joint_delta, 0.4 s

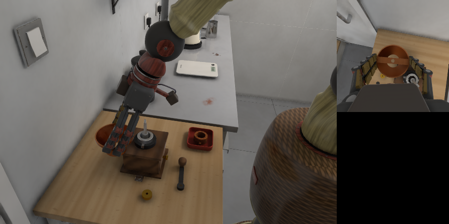R joints -10 3 35 101 2 15 -2, 630 106 176, 43 8 -90, 17 -98 -1, 98. Torso joints 258. Camera 465 588 608, 5 -81 -58, -99 -9 4

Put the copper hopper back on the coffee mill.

R551400476571484556517491
